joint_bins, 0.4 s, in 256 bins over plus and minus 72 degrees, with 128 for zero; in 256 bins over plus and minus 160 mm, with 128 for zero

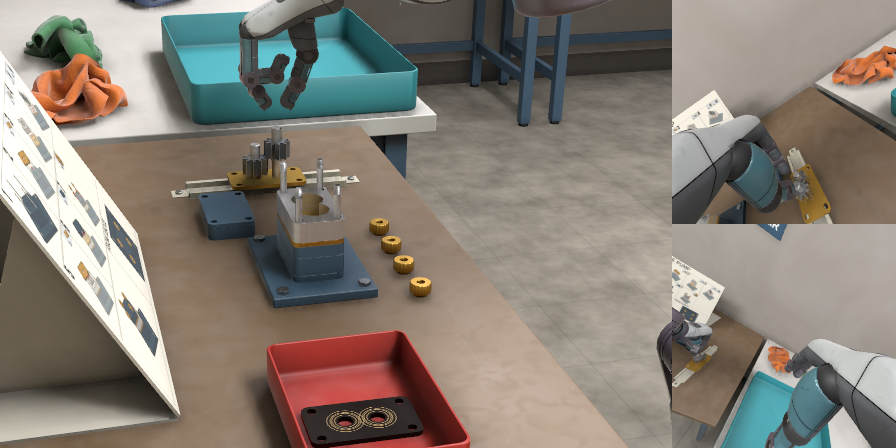R joints 29 106 -4 127 85 -58 42, 545 -429 445, 0 0 -100, 100 0 0, 119, tips 21 -14 152, 30 130 154, 6 130 155. L joints 91 18 -93 96 35 -83 92, 723 -110 131, 3 0 -100, -99 -12 -3, 2, tips 22 -41 152, 24 -72 153, 8 -54 92. Torso joints 524. Camera 837 1342 585, -12 -91 -40, -99 13 1

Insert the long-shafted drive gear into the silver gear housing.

128 128 128 128 128 128 128 255 128 128 128 128 128 128 128 128 128 128 128 128 128 128 128 128 23 126 141 132 125 113 132 128 128 131 128
